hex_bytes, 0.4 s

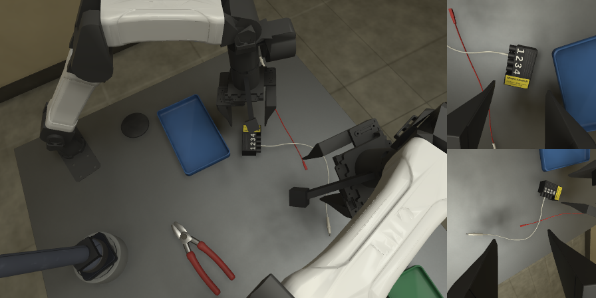R 125 500 176, -25 89 37, -37 -44 82, 75. L 13 600 351, 6 100 -7, -100 6 7, 75. Camera 1432, -7 90 43, 100 7 0

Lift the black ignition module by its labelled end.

8008008008008008000007F77E48257F28047FF1EB
